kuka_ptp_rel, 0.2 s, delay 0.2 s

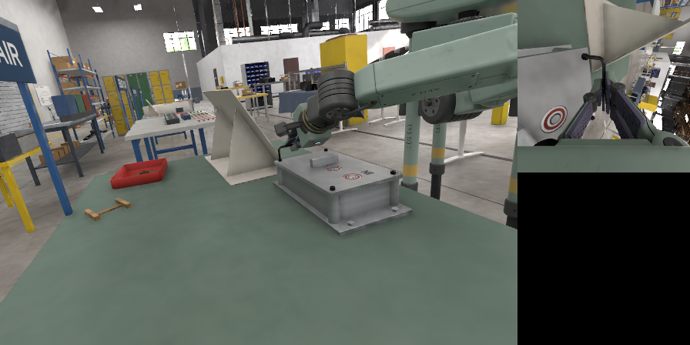R joints -54 107 89 122 18 50 -15, 541 -250 973, -36 -79 -50, -21 -45 87, 4. Torso joints 614. Base. Camera 1071 246 1139, -60 -74 -30, -75 65 -12

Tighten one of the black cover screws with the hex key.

PTP_REL {A1 1.17, A2 -0.74, A3 0.13, A4 -1.97, A5 0.05, A6 2.99, A7 1.25}
GRIP(0.0)
